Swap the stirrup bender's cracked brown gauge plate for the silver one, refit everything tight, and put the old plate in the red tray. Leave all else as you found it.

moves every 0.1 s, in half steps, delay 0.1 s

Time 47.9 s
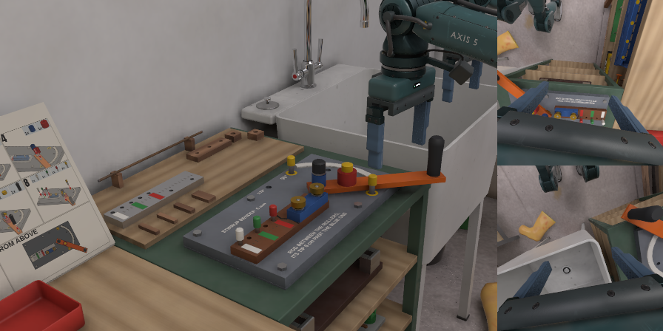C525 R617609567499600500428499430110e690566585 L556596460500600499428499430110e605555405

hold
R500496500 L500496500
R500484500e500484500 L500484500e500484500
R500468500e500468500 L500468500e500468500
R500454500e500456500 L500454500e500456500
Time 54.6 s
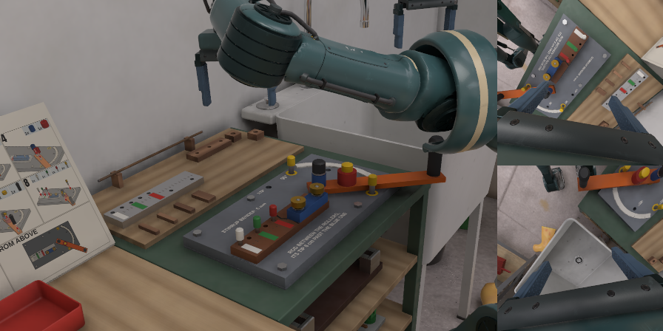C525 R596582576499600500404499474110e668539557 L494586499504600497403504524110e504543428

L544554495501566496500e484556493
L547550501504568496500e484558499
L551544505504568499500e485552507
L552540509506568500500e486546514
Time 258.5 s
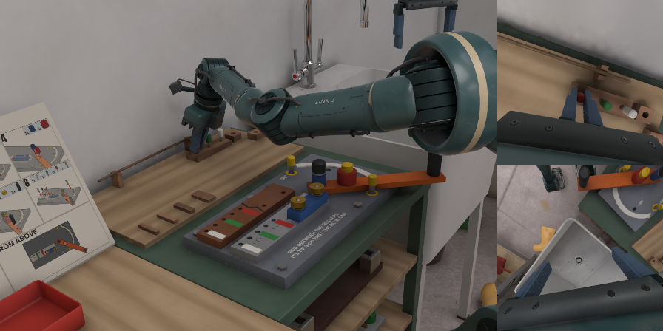C525 R596582576499600500404499474110e668539557 L462644582471594518553500585012e512595506

L500472500
L500476500
L500486500
L500496500
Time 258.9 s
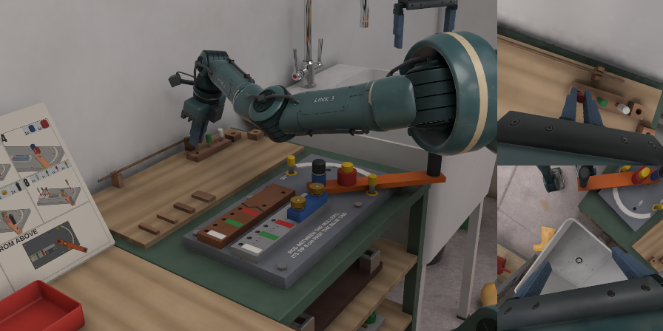C525 R596582576499600500404499474110e668539557 L462639582471594518553500585012e511594506

hold
hold
L500486500
L501472499
L505468489501492499500
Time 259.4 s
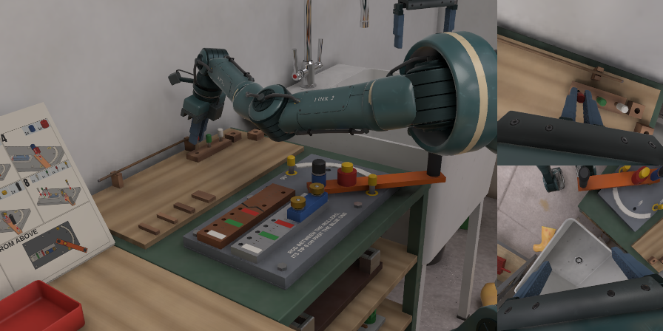C525 R595582576499600500404499474110e668539557 L462638582471594518553500585012e511593506

L511474474503482494500
L520486450501472493500
L530496426498466493500
L538502409497460492500
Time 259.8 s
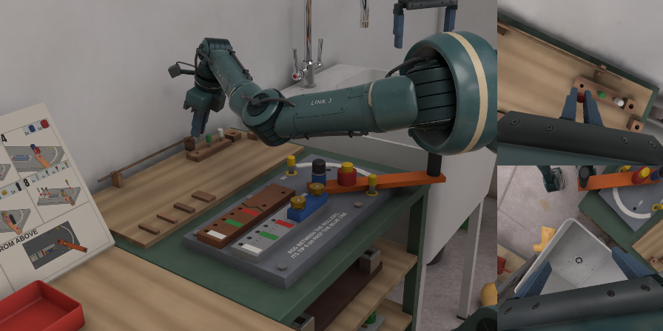C525 R596582576499600500404499474110e668539557 L464632577471594516543498590012e508595500

L544502398497456492500
L546502392497454492500
L546500392497452492500
L547500395496452493500e473492418
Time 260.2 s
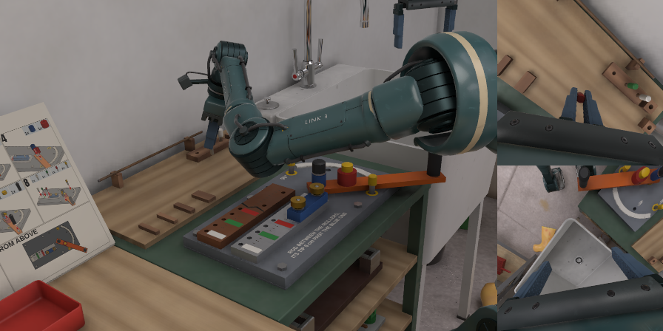C525 R596582576499600500404499474110e668539557 L474632557472596507513497599012e502602483

L547500395494452494500e466464414
L548502393494452497500e465442413
L549502392496452499500e470432413
L549502392496452499500e479430415
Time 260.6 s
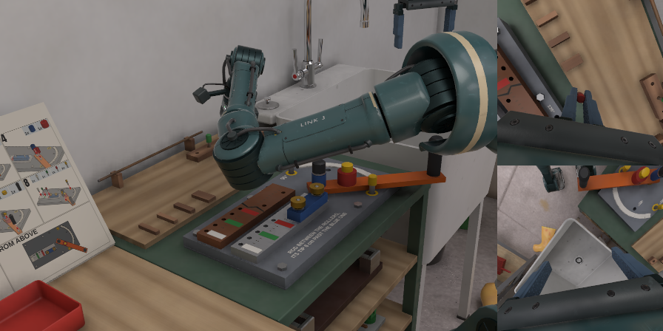C525 R596582576499600500404499474110e668539557 L484632535474596496479499598012e496596465

L548500393496452499500
L548500393494452500500
L548500393493452502500
L547500395494452503500
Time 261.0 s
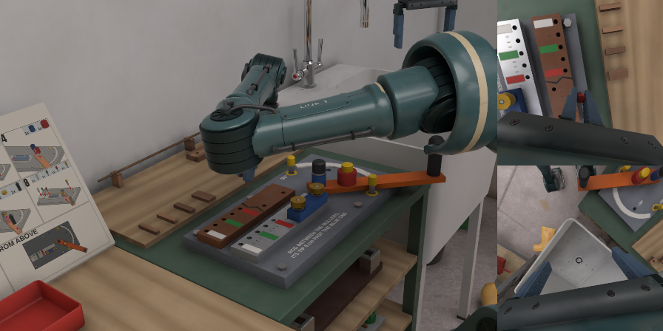C525 R595582576499600500404499474110e668539557 L495632512476596485447500585012e493580448

L545500402496456504500
L536500420496464504500
L525500446497474503500
L512500473
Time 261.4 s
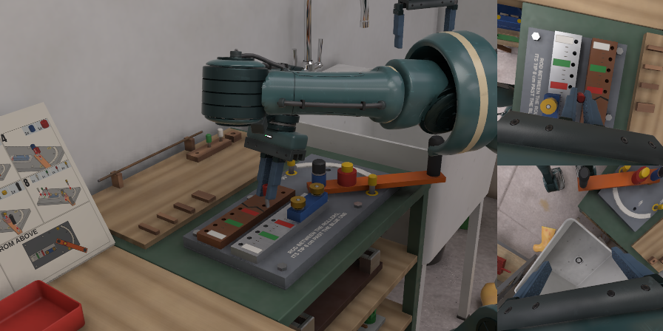C525 R596582576499600500404499474110e668539557 L504631493478594475424500565012e495559438

hold
hold
hold
hold
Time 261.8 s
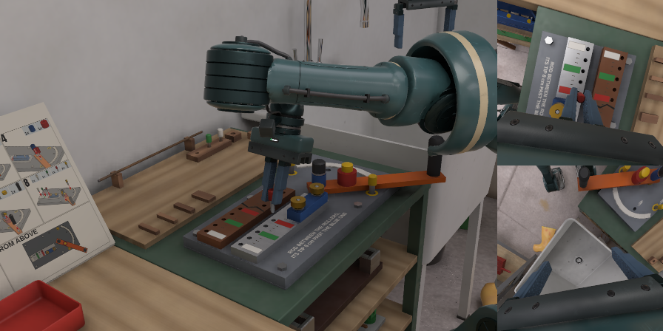C525 R596582576499600500404499474110e668539557 L506631489480594473420500561012e497555436

L501512501
L501522501
L501526501
L500522500
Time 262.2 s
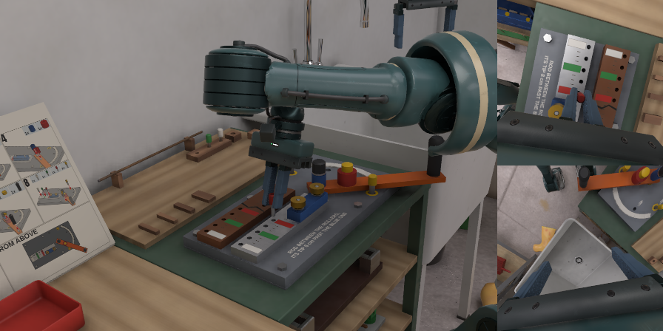C525 R595582576499600500404499474110e668539557 L506634489479594473421500561012e496557437

L500514500
L500504500
hold
hold
L500510500
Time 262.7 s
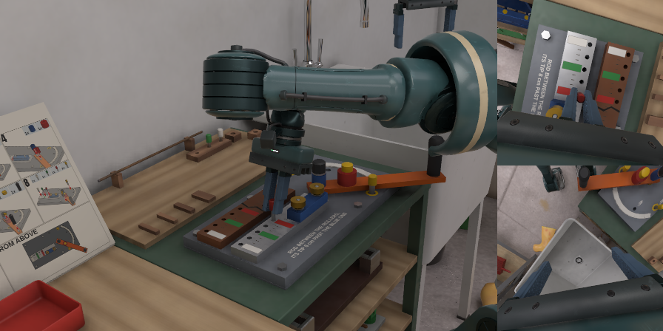C525 R596582576499600500404499474110e668539557 L506637489479594473421500561012e495558438

L500520500
L500516500
hold
hold
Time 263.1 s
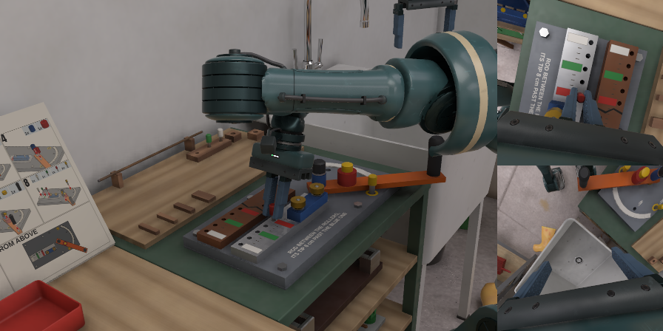C525 R595582576499600500404499474110e668539557 L506640489479594473421500561012e495560438

L500500500499498501513
hold
L500500500500500500500
hold
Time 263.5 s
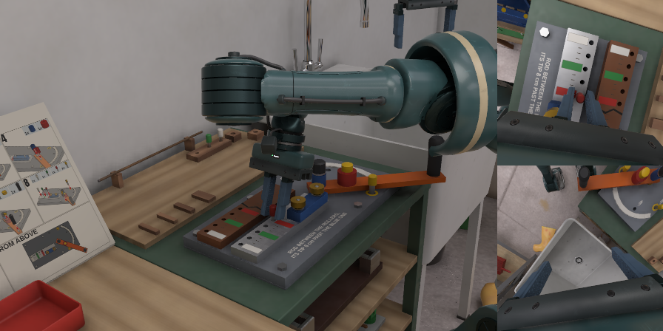C525 R595582576499600500404499474110e668539557 L506640489479594472420500560025e495561439

L500498500
L500488500
L500476500
L500466500
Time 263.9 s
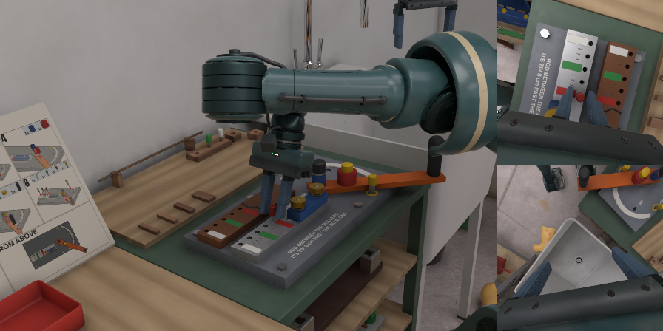C525 R595582576499600500404499474110e668539557 L506638489479594473420500560025e495560438

L499462501500502500500
L495464511499508499500
L492472526500516497500
L482486550501524496500
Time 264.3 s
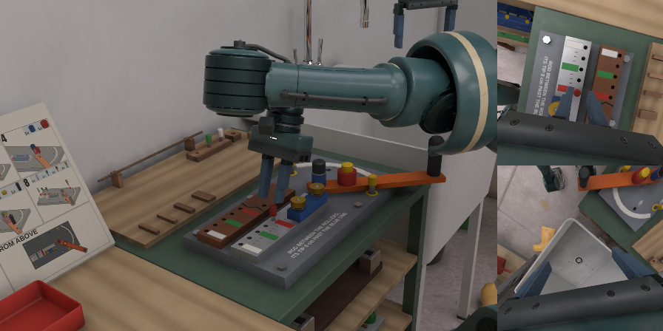C525 R596582576499600500404499474110e668539557 L505630491479594473423500563025e496557437

L474496573504530496500
L467502591504536496500
L463502601506542497500
L462500608504544499500e503610578
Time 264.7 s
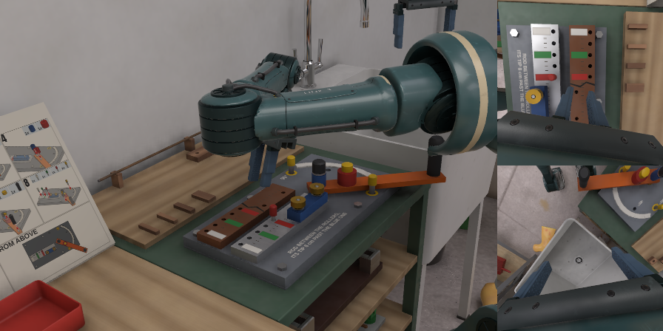C525 R595582576499600500404499474110e668539557 L499629507477595481440501580025e493573443

L462500611506544500500e508578583
L462498611504544501500e508542580
L463498609506544503500e510524576
L461498609506544506500
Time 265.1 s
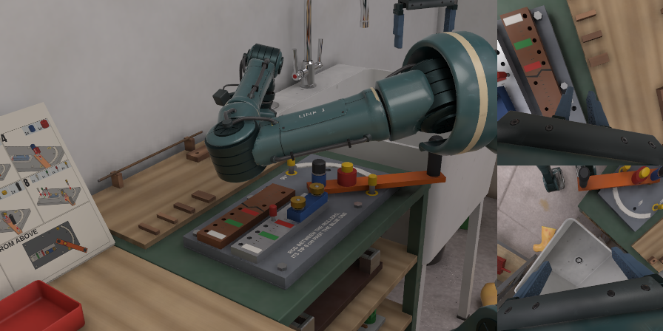C525 R596582576499600500404499474110e668539557 L491629530474596491468500595025e494591460

L461500609506546506500
L462498611504546507500
L462498611504544507500
L461498609503544508500
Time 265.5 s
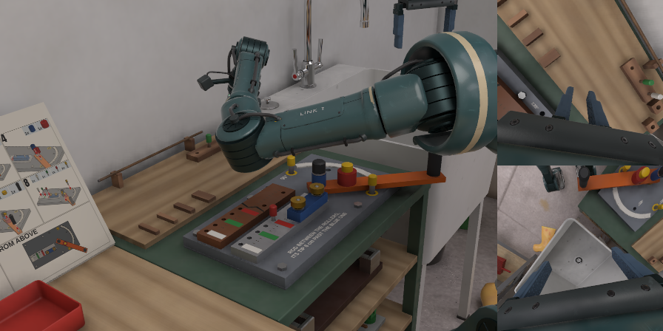C525 R595582576499600500404499474110e668539557 L483629553471596503500497600025e497595477

L461498609504544510500
L461498609506544511500
L461498609504542513500
L463496598503538514500
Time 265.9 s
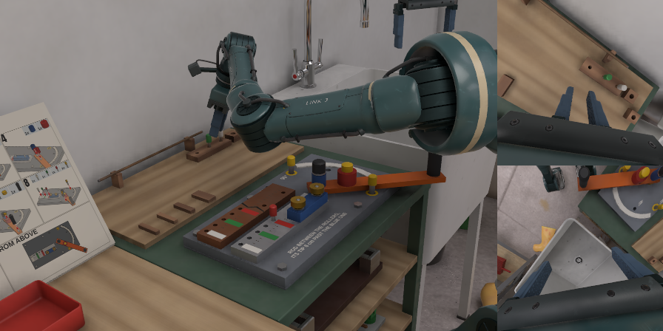C525 R596582576499600500404499474110e668539557 L474630575468594514532497595025e503593493

L470498582503532511500
L478504557503524508500
L486510531502516507500
L492508511500508506500
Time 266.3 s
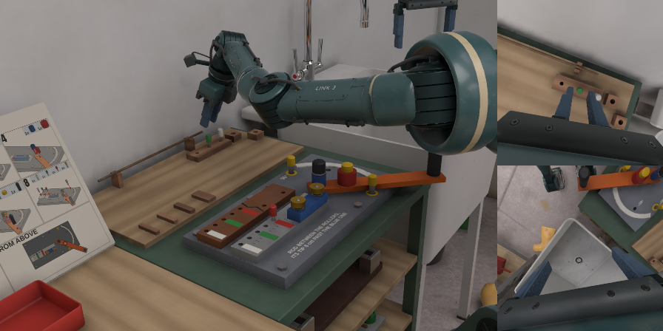C525 R596582576499600500404499474110e668539557 L469630590467592521551499586025e512588508

hold
hold
hold
L497522500
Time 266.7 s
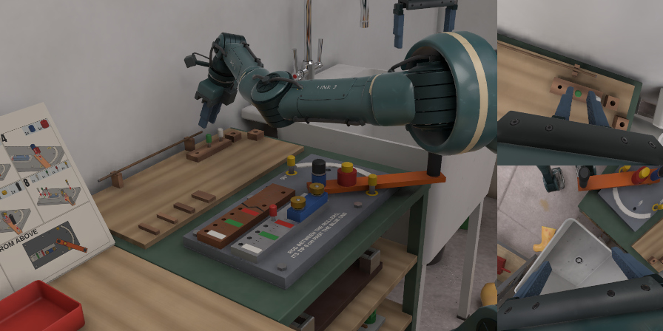C525 R596582576499600500404499474110e668539557 L468631591465591522553500585025e512588509

L499544501
L499554501
L499548501
L500536500
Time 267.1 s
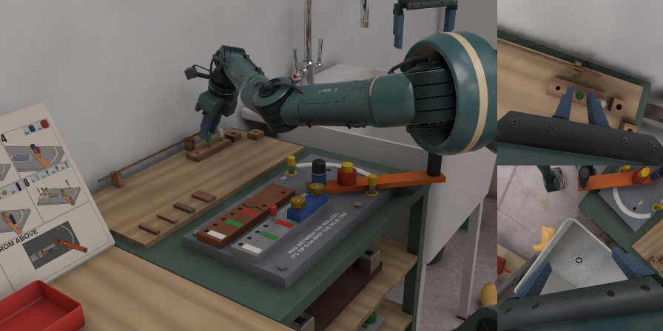C525 R595582576499600500404499474110e668539557 L468639591465591522553500585025e513591509

L501526499
L500512500
hold
hold
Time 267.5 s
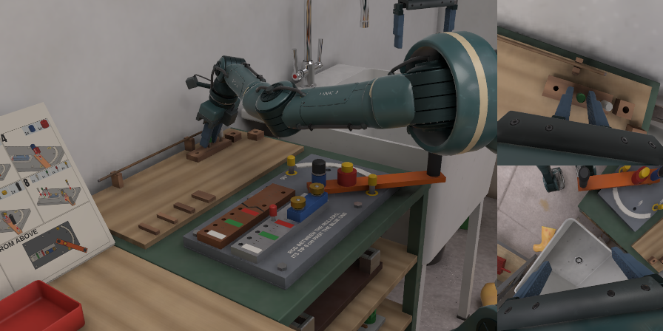C525 R596582576499600500404499474110e668539557 L468644591465591522553500585025e514593509

L500500500500500500475
hold
L500500500
hold
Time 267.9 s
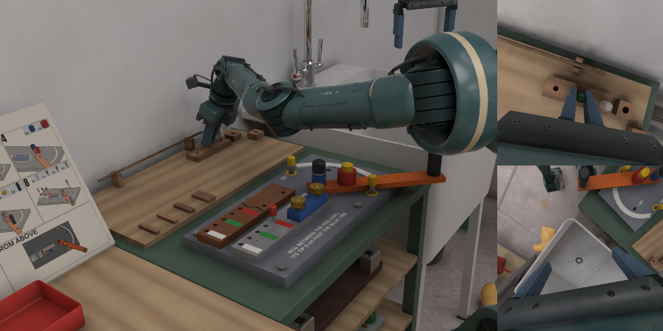C525 R596582576499600500404499474110e668539557 L468644591465591522553500585013e514593509

L500498500
L500488500
L500476500
L500472500
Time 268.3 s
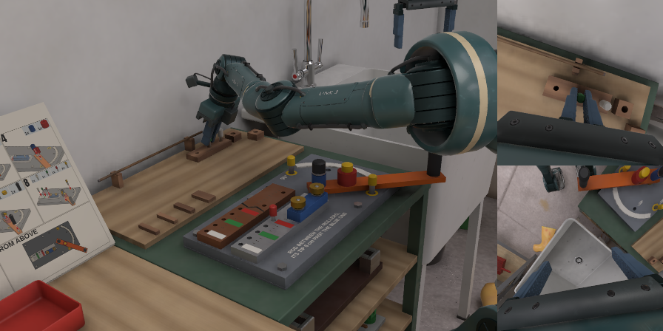C525 R596582576499600500404499474110e668539557 L468642591465591522553500585012e514593509

L500476500
L500486500
hold
hold
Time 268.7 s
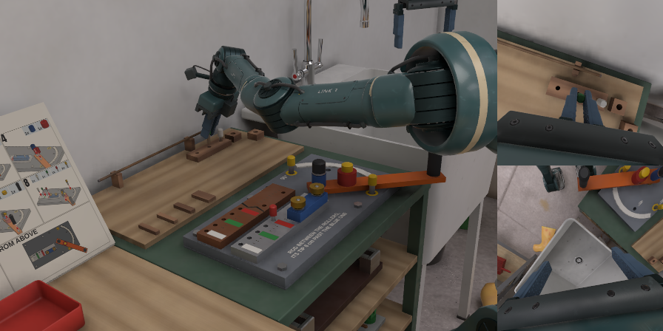C525 R596582576499600500404499474110e668539557 L468638591465591522553500585012e513591509

hold
L500486500
L501474499
L504468487501492499500
L505474472503484494500
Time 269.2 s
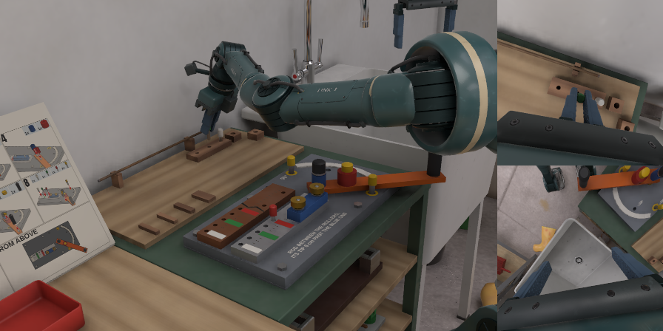C525 R596582576499600500404499474110e668539557 L468635591465591522553500585012e513590509

L511486446501476493500
L517496422498470490500
L521500404497464492500
L524500392497460492500e458514417
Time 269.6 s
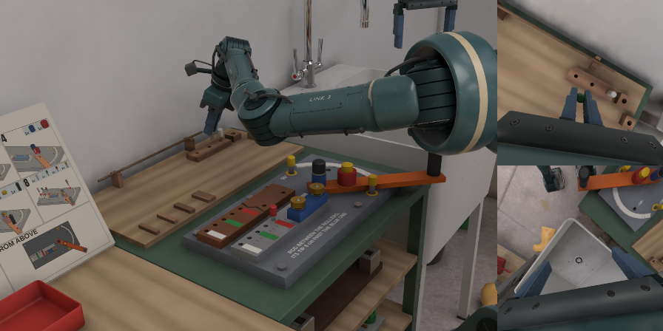C525 R595582576499600500404499474110e668539557 L471632578466593516535497593012e506593499

L528500388497458492500e461506414
L528500385496458490500
L528502385494458492500
L528502385494458494500
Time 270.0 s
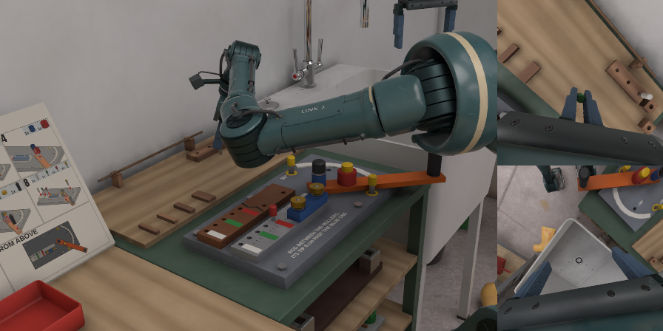C525 R596582576499600500404499474110e668539557 L478632555468595505506497600012e498595481

L528502385496456496500
L528500385497456497500
L527500386496456499500
L528500385494456500500
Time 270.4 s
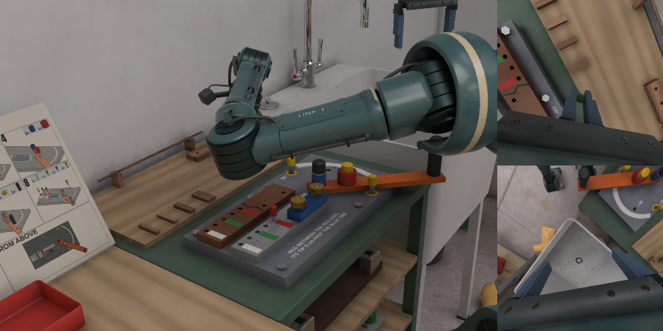C525 R595582576499600500404499474110e668539557 L484632531469595494475499597012e494592463

L528500385494456500500
L528500388494458500500
L528498388494458503500
L528498385493458504500
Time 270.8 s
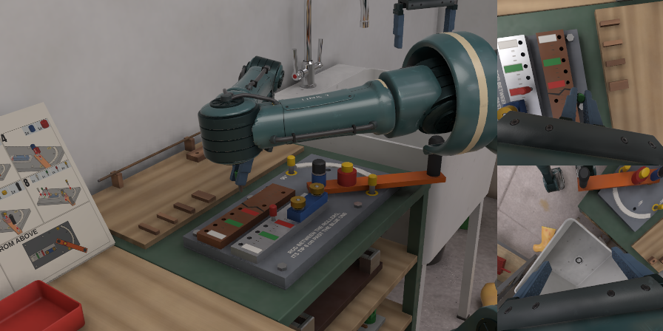C525 R595582576499600500404499474110e668539557 L491631507472594481447501585012e493577446

L528500388494458506500e525396440
L527500395494460506500
L521498418496468504500
L513498443497478503500
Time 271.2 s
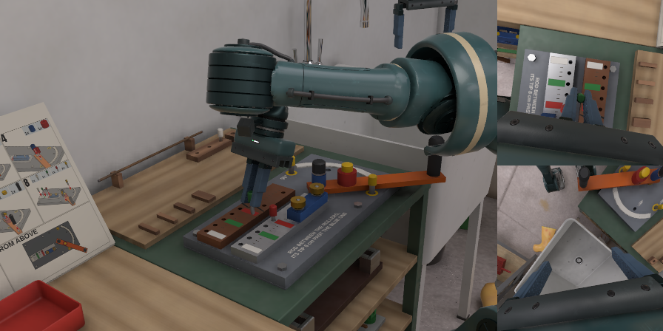C525 R596582576499600500404499474110e668539557 L497631485474592470425500566012e497555433

L507500470
L503500491500496500500
hold
hold
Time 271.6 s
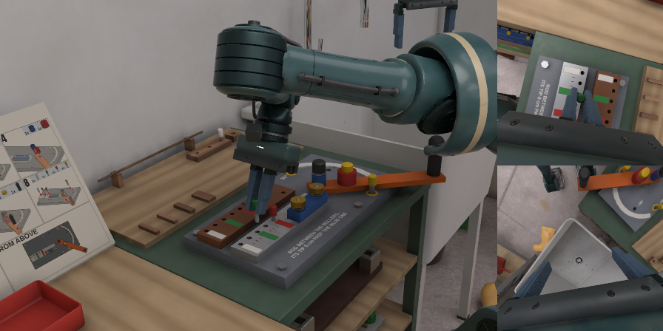C525 R596582576499600500404499474110e668539557 L498631479475591468420500560012e501549430

L500508500
L501514499
L500516500
L500516500
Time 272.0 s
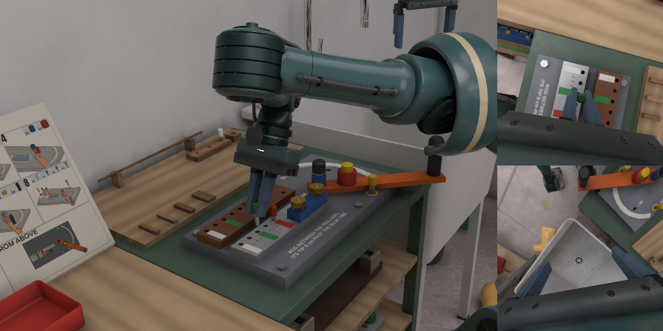C525 R595582576499600500404499474110e668539557 L498633479476591467420500560012e500550431

L500518500
L500520500
L500512500
L500504500
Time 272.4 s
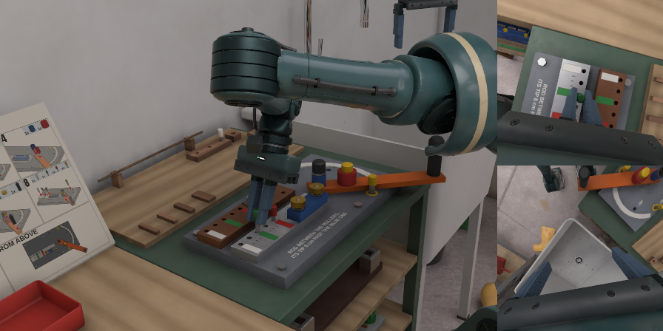C525 R596582576499600500404499474110e668539557 L498636479475591467420500560012e499551432

hold
hold
L500510500
L500520500
L500516500
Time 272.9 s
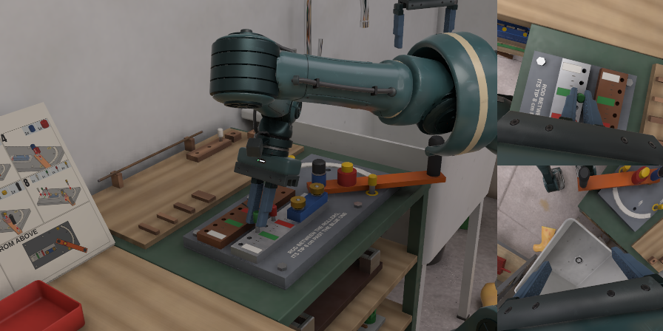C525 R596582576499600500404499474110e668539557 L498638479475591467420500560012e499552432

hold
L500500500501500499500
hold
hold
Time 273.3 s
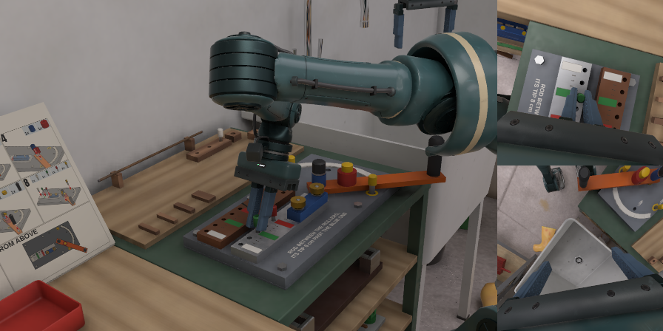C525 R596582576499600500404499474110e668539557 L498639479476592468420500560012e498553433

L500500500500500500513
hold
hold
hold
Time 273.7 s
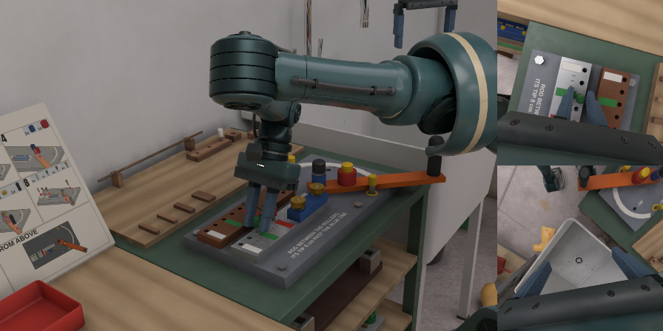C525 R596582576499600500404499474110e668539557 L498639479476592468420500560025e499553433

L500498500
L500488500
L500476500
L500464500
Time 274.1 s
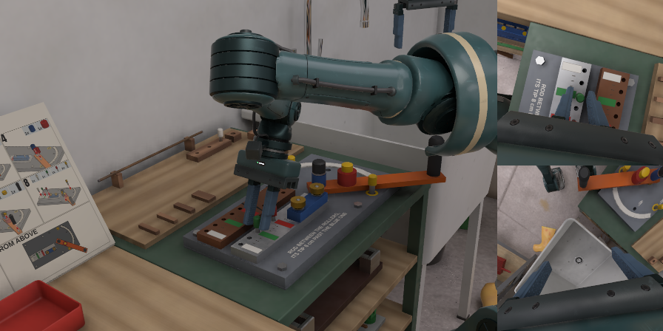C525 R595582576499600500404499474110e668539557 L498638479476592468420500560025e499552432

L500460503500502500500
L497466511499508499500
L495476526500514497500
L491488552501522496500
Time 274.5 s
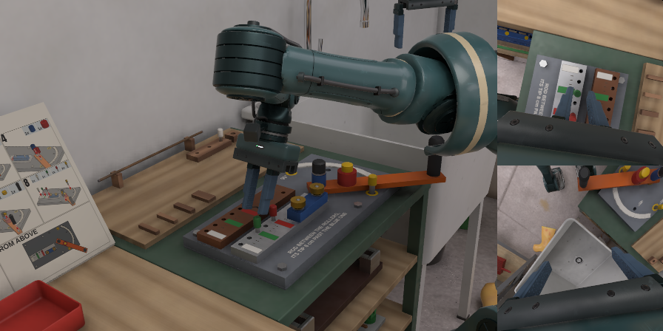C525 R596582576499600500404499474110e668539557 L498630481475592469423501563025e500549430

L486496578504528496500
L482500599504532496500
L479500611504536496500
L479500613506538497500
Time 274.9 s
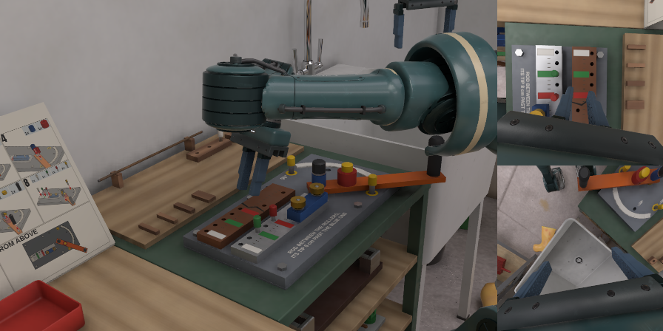C525 R596582576499600500404499474110e668539557 L494629498473593476438502578025e495562437

L480500615507540498500e494614578
L479500616506540500500e504594585
L479498616504540501500
L480500615506540503500
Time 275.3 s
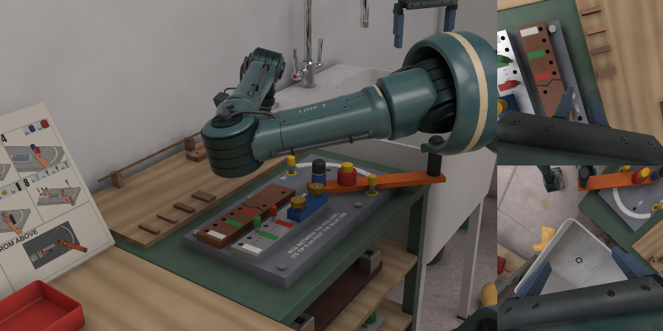C525 R595582576499600500404499474110e668539557 L490629522470595488462500593025e493586454

L479500616506540503500
L479498616504540504500
L481498618504542507500
L481498618506542508500
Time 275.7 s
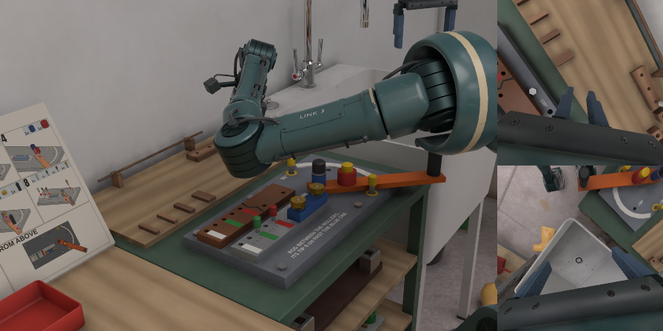C525 R595582576499600500404499474110e668539557 L485629547467595499491498600025e497595473

L479498616504540510500
L478496615504538510500
L478496615504538510500
L478498618504540513500
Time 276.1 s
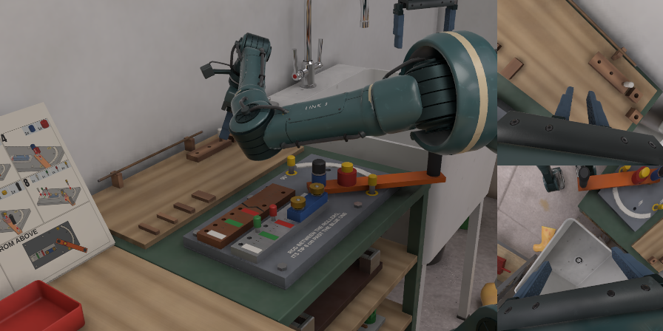C525 R596582576499600500404499474110e668539557 L480629571464593511519496598025e502596490

L479498616504540513500
L480496604504534513500
L482498588503528511500
L487504560502522510500
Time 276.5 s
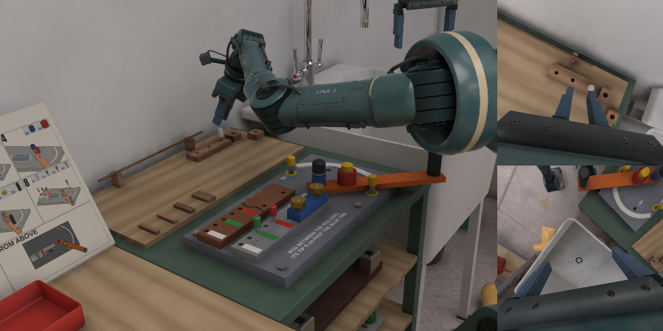C525 R596582576499600500404499474110e668539557 L476629593462590521545498589025e512591508

L491510535500516508500
L490506516
hold
L497500500
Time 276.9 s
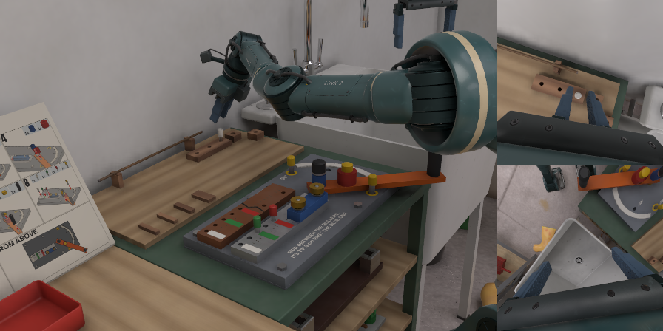C525 R595582576499600500404499474110e668539557 L474631600460589524553500585025e519587515

hold
hold
L500500500
hold
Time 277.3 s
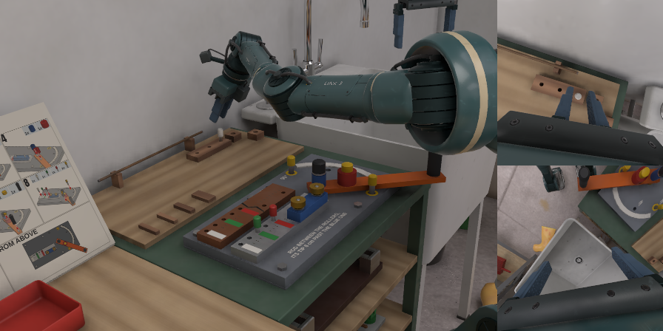C525 R596582576499600500404499474110e668539557 L474631600460588525553500585025e518587515

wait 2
L500520500
L501540501
L501552501
L501548501
